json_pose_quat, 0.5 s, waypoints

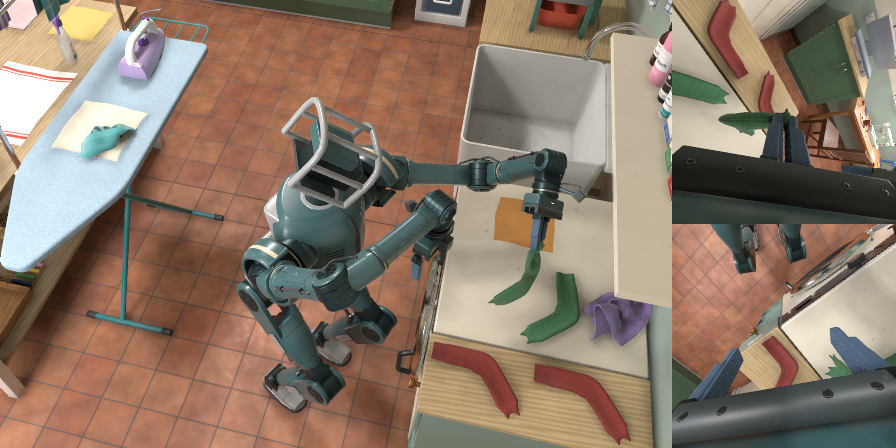R 350 35 1105, 0 0 -100, 0 100 0, 110. L 547 211 1143, 35 -74 -58, -43 -67 60, 5. Base. Camera 739 -856 2458, -37 49 -79, 79 61 0
{"right": {"position": [0.350, 0.035, 1.105], "rotation": [0.000, 0.000, 1.000, 0.000], "gripper": 0.110}, "left": {"position": [0.547, 0.211, 1.143], "rotation": [0.381, 0.878, -0.135, 0.255], "gripper": 0.005}, "base": [0.000, 0.000, 0.000]}

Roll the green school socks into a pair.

{"right": {"position": [0.351, 0.035, 1.104]}, "left": {"position": [0.572, 0.213, 1.143], "rotation": [0.322, 0.840, -0.289, 0.327]}, "base": [0.000, -0.001, 0.000]}
